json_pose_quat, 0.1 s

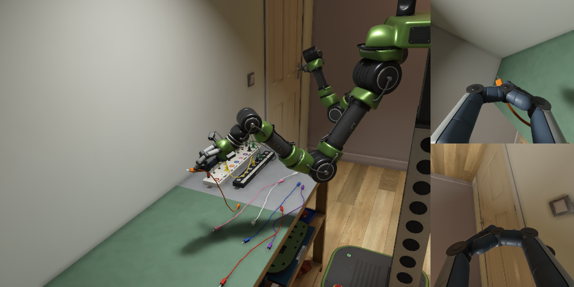R 538 -506 1214, 57 -63 -53, 78 62 9, 0, tips 0 -17 145, 12 -21 97, -12 20 147. L 539 705 1132, 47 84 -28, 22 -41 -88, 0, tips 0 9 146, 12 21 97, -12 -10 144. Base. Camera -52 1500 1624, 50 -78 -39, -85 -52 -7
{"right": {"position": [0.538, -0.506, 1.214], "rotation": [0.451, 0.400, 0.779, -0.172], "gripper": 0.000, "thumb": [0.000, -0.017, 0.145], "index": [0.012, -0.021, 0.097], "middle": [-0.012, 0.020, 0.147]}, "left": {"position": [0.539, 0.705, 1.132], "rotation": [0.540, -0.798, 0.039, -0.266], "gripper": 0.000, "thumb": [0.000, 0.009, 0.146], "index": [0.012, 0.021, 0.097], "middle": [-0.012, -0.010, 0.144]}, "base": [0.000, 0.000, 0.000]}

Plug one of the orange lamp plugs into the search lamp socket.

{"right": {"middle": [-0.012, 0.019, 0.146]}, "left": {"position": [0.589, 0.673, 1.158], "rotation": [0.548, -0.783, 0.145, -0.256], "thumb": [0.000, -0.002, 0.141], "index": [0.012, 0.021, 0.098], "middle": [-0.012, 0.007, 0.136]}}
